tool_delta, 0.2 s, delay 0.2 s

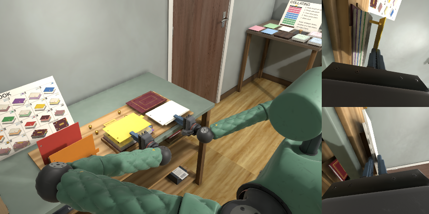R 82 896 1203, -70 -1 71, 1 -100 -1, 13. L -145 843 998, -70 0 72, 0 -100 0, 1. Base. Camera 1733, 0 56 83, 100 1 0

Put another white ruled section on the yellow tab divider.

R500497505500500500499 L501492500500500500499
